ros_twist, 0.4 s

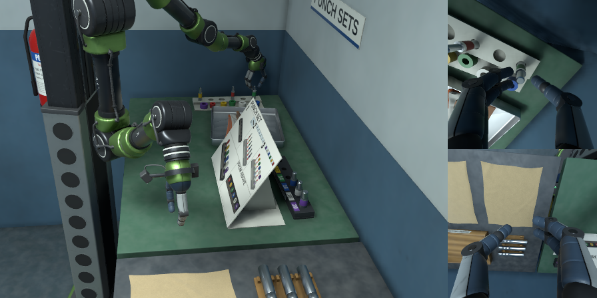R 306 -477 1098, 0 0 -100, -37 93 0, 34, tips 0 -26 146, 12 25 147, -12 25 147. L 478 764 905, 0 0 -100, 82 57 0, 29, tips 0 23 145, 12 -23 146, -12 -23 146. Base. Camera 453 -1310 1798, -5 85 -52, 100 8 4

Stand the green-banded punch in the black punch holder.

right_twist: {linear: {x: 0.000, y: 0.000, z: 0.000}, angular: {x: 0.00, y: 0.00, z: 0.00}}
right_gripper: {position: 0.034}
right_thumb: {thumb_x: 0.000, thumb_y: 0.000, thumb_z: 0.000}
right_index: {index_x: 0.000, index_y: 0.000, index_z: 0.000}
right_middle: {middle_x: 0.000, middle_y: 0.000, middle_z: 0.000}
left_twist: {linear: {x: 0.000, y: 0.000, z: 0.000}, angular: {x: 0.00, y: 0.00, z: 0.00}}
left_gripper: {position: 0.017}
left_thumb: {thumb_x: 0.000, thumb_y: -0.011, thumb_z: 0.000}
left_index: {index_x: 0.000, index_y: 0.010, index_z: 0.000}
left_middle: {middle_x: 0.000, middle_y: 0.010, middle_z: 0.000}
cmd_vel: {linear: {x: 0.000, y: 0.000}, angular: {z: 0.000}}
